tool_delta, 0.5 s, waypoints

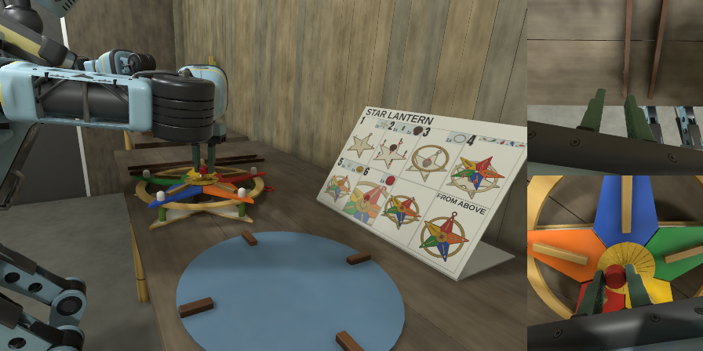R -152 240 815, 1 100 -1, -97 1 23, 28. L -424 181 1169, -1 100 0, 25 0 -97, 28. Base. Camera 338, 1 30 95, 100 -3 0

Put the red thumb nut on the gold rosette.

R489511499499500482472 L500500500 B500500500
